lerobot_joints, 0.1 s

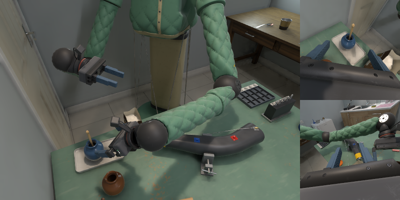R joints 32 11 -25 105 -91 76 134, 719 101 319, -11 97 -22, 99 11 0, 50. L joints 41 27 -31 81 92 -84 114, 870 135 166, -6 -81 -58, -100 7 0, 110. Torso joints 780. Camera 1201 446 719, -69 -31 -65, -40 92 -2
{"right_j1.pos": 31.8, "right_j2.pos": 10.6, "right_j3.pos": -25.3, "right_j4.pos": 105.0, "right_j5.pos": -91.0, "right_j6.pos": 76.4, "right_j7.pos": 133.8, "right_grip.pos": 46, "left_j1.pos": 40.9, "left_j2.pos": 27.2, "left_j3.pos": -30.6, "left_j4.pos": 81.4, "left_j5.pos": 91.6, "left_j6.pos": -84.3, "left_j7.pos": 114.3, "left_grip.pos": 100, "t1.pos": 780.4}

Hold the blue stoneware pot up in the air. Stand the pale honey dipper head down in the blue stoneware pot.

{"right_j1.pos": 31.8, "right_j2.pos": 10.6, "right_j3.pos": -25.3, "right_j4.pos": 105.0, "right_j5.pos": -91.0, "right_j6.pos": 76.4, "right_j7.pos": 133.8, "right_grip.pos": 46, "left_j1.pos": 41.6, "left_j2.pos": 27.8, "left_j3.pos": -30.1, "left_j4.pos": 81.9, "left_j5.pos": 92.5, "left_j6.pos": -85.4, "left_j7.pos": 115.0, "left_grip.pos": 100, "t1.pos": 780.3}
